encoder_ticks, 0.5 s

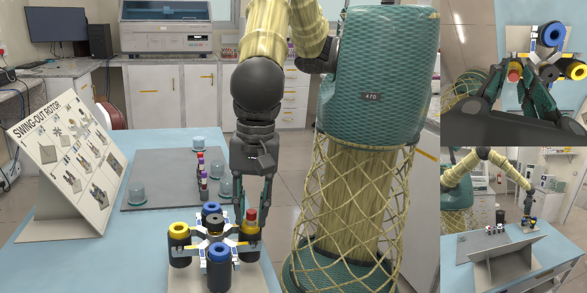R joints 128 3 11 77 -13 -53 -3, 894 -162 144, 0 0 -100, 28 -96 0, 27. Torso joints 679. Camera 1387 5 475, -84 -40 -37, -43 90 1
3507,2082,2173,2927,1896,1451,2012,27,679

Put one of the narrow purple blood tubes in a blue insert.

3556,2099,2166,2967,1895,1441,2003,27,679
